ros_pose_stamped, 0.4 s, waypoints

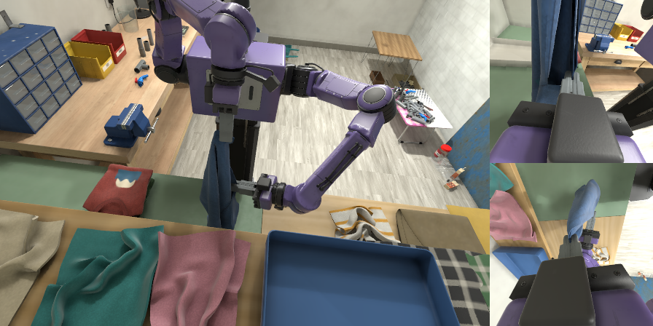R 499 28 1288, 24 1 -97, -97 -3 -24, 3. L 469 51 1050, -21 -96 -21, -98 22 0, 3. Base. Camera 913 91 1686, -65 -2 -76, -11 99 6
right_pose: {position: {x: 0.4985, y: 0.0280, z: 1.2876}, orientation: {x: -0.712, y: 0.691, z: -0.086, w: 0.087}}
right_gripper: {position: 0.0028}
left_pose: {position: {x: 0.4691, y: 0.0512, z: 1.0503}, orientation: {x: 0.487, y: -0.605, z: 0.394, w: 0.491}}
left_gripper: {position: 0.0028}
base: {forward: 0.0000, left: 0.0000, turn_left: 0.000}

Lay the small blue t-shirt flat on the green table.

right_pose: {position: {x: 0.4972, y: 0.0242, z: 1.2874}, orientation: {x: -0.736, y: 0.666, z: -0.088, w: 0.086}}
right_gripper: {position: 0.0024}
left_pose: {position: {x: 0.4700, y: 0.0557, z: 1.0515}, orientation: {x: 0.495, y: -0.610, z: 0.390, w: 0.481}}
left_gripper: {position: 0.0018}
